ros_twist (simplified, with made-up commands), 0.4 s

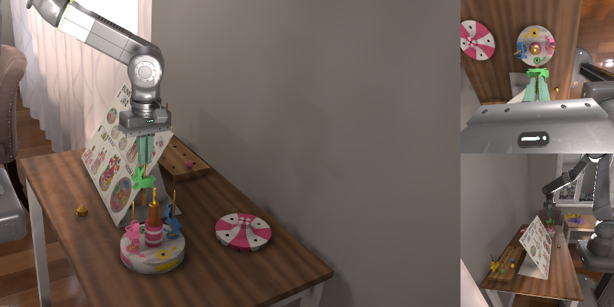R 423 -276 1046, 0 -1 -100, -100 -3 0, 5. Base. Camera 10 -1172 1570, 53 72 -45, 83 -55 10

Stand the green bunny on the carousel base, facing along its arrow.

twist: {linear: {x: 0.001, y: 0.000, z: -0.139}, angular: {x: 0.00, y: 0.00, z: 0.00}}
gripper: {position: 0.000}
cmd_vel: {linear: {x: 0.000, y: 0.000}, angular: {z: 0.000}}
